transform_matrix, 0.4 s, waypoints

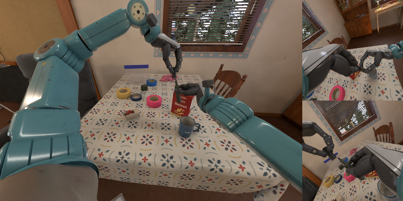R 551 297 279, -14 96 -26, 99 16 4, 10, tips 16 32 124, 22 57 125, 4 58 125. L 534 327 363, 0 -32 -95, -98 19 -6, 6, tips 16 -36 124, 23 -56 125, 5 -58 125. Camera 197 69 480, 54 64 -54, 77 -64 0
right matrix: -0.083 0.986 -0.144 0.551 0.246 0.160 0.956 0.297 0.966 0.044 -0.255 0.279; gripper: 0.010; thumb: 0.016 0.032 0.124; index: 0.022 0.057 0.125; middle: 0.004 0.058 0.125
left matrix: -0.201 -0.980 0.001 0.534 -0.929 0.190 -0.316 0.327 0.310 -0.064 -0.949 0.363; gripper: 0.006; thumb: 0.016 -0.036 0.124; index: 0.023 -0.056 0.125; middle: 0.005 -0.058 0.125

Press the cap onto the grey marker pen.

right matrix: -0.083 0.986 -0.144 0.551 0.245 0.160 0.956 0.297 0.966 0.044 -0.255 0.279; gripper: 0.000; thumb: 0.022 0.062 0.111; index: 0.019 0.035 0.115; middle: 0.004 0.052 0.123
left matrix: -0.201 -0.979 -0.023 0.536 -0.923 0.197 -0.331 0.328 0.328 -0.046 -0.943 0.363; gripper: 0.000; thumb: 0.016 -0.059 0.114; index: 0.021 -0.044 0.120; middle: 0.005 -0.045 0.119
